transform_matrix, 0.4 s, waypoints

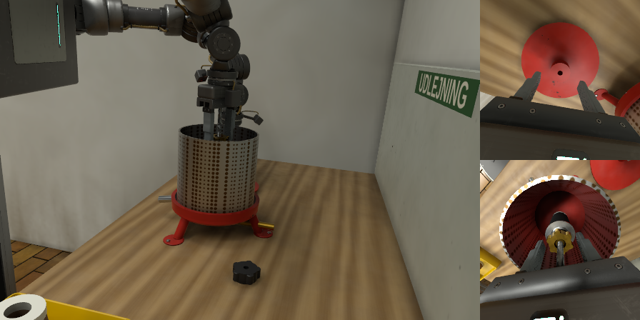R 538 -6 228, 0 1 -100, 58 81 0, 61. L 555 268 90, 0 0 -100, 4 -100 0, 72. Base. Camera 600 -858 426, -1 96 -28, 100 3 7
right matrix: -0.814 0.581 -0.001 0.538 0.581 0.814 0.005 -0.006 0.004 0.004 -1.000 0.228; gripper: 0.061
left matrix: 0.999 0.042 0.003 0.555 0.042 -0.999 0.004 0.268 0.003 -0.004 -1.000 0.090; gripper: 0.072
base: 0.000 0.000 0.000

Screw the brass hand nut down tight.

right matrix: -0.812 0.584 -0.001 0.538 0.584 0.812 0.005 -0.006 0.004 0.003 -1.000 0.228; gripper: 0.015
left matrix: 0.999 0.042 0.002 0.555 0.042 -0.999 0.004 0.268 0.003 -0.004 -1.000 0.090
